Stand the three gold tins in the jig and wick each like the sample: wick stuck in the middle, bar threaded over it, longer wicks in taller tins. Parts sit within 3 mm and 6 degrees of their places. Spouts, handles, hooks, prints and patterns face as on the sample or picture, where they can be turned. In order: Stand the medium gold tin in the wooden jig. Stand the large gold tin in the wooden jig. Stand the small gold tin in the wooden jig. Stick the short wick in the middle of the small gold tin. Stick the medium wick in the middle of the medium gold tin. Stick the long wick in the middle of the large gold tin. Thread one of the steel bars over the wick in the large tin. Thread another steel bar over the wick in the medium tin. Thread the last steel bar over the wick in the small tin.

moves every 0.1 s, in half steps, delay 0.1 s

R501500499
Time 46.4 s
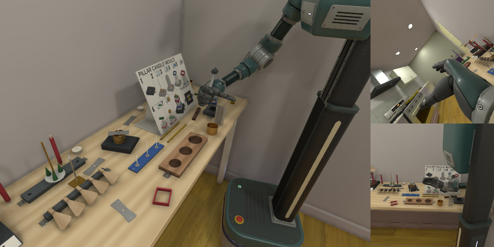C533 R537580412553482417418465455096t515488623i521606624m504606625r487607622l472604602e595567497

R498492491
R492482483
R487466471
R483454461
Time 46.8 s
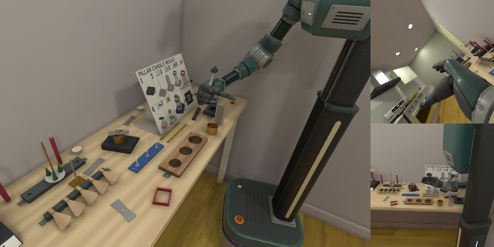C533 R536578410553482417418465455096t515488623i521606624m504606625r487607622l472604602e595566497

R481450458
R482454462
R486462470
R491474478
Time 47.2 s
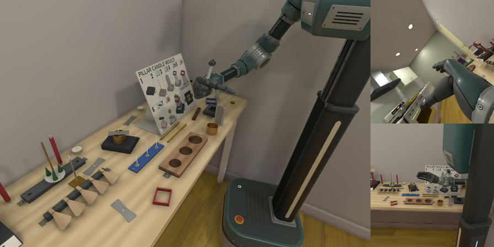C533 R531567402553482417418465455096t515488623i521606624m504606625r487607622l472604602e590566495

R496486487
hold
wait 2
R502500496
hold
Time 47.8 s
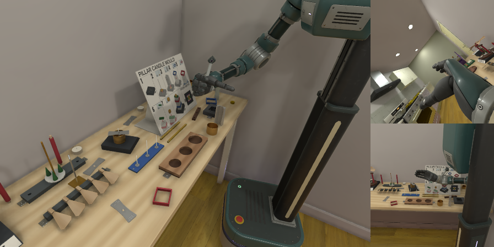C533 R531565400553482417418465455096t515488623i521606624m504606625r487607622l472604602e589565494

R502500493
hold
hold
hold
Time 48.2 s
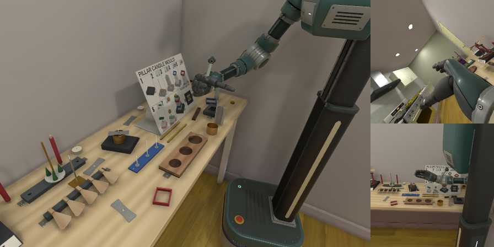C533 R531565400553482417418465455096t515488623i521606624m504606625r487607622l472604602e589566494

B501502499
B503509496
B507518492
B511529487
B515538483
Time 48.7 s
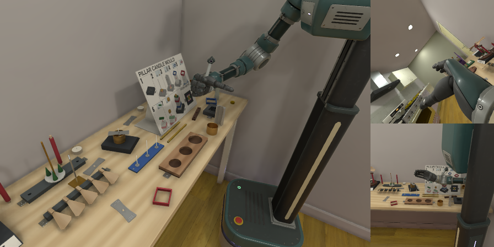C533 R529565398552482416417465456096t515488623i521606624m504606625r487607622l472604602e588566491

B518546480
B521552477
B523557475
B525560473
